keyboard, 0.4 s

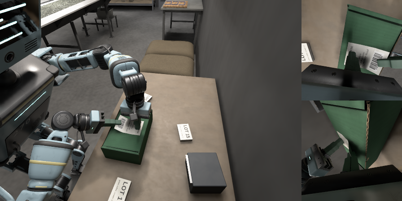R -156 519 423, 83 46 33, -51 85 12, 0. L -70 526 409, -1 100 -9, -98 1 21, 0. Base. Camera 625, -2 68 73, 100 3 0

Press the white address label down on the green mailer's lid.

R> r2 z11
